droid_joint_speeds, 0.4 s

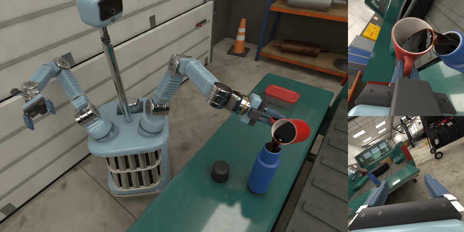R joints -16 -55 -20 139 36 29 127, 320 -262 236, 87 49 -7, 45 -83 -32, 94. L joints 21 9 7 74 -86 55 3, 527 635 288, 36 87 -33, 19 -41 -89, 18. Torso joints 253. Camera 1011 262 815, -73 3 -68, 9 99 -6

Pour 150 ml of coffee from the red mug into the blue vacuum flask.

[0.00, 0.00, 0.00, 0.00, 0.00, 0.00, 0.00, 0.00, -0.03, 0.00, -0.02, 0.08, -0.21, 0.01, 0.07, 1.00, 0.000]
